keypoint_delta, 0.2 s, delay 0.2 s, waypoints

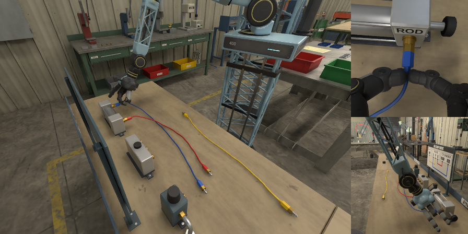R -345 533 858, -45 83 -34, -61 0 79, 0, tips 0 -15 158, 30 103 173, 0 7 161, -30 102 173. Base. Camera 1439, 0 60 80, 100 1 0

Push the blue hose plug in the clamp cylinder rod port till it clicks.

R498500497522500473480500529t500485500i500521484m500521499r500523485 B500500500
